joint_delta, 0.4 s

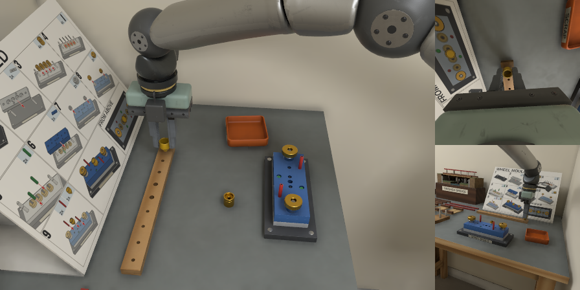R joints 21 69 -2 43 2 68 67, 705 -267 38, 0 0 -100, -100 0 0, 21. Torso joints 556. Base. Camera 546 321 532, 7 -76 -64, -100 -9 0

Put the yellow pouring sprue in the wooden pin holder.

R501501501506501491499479 B500500500
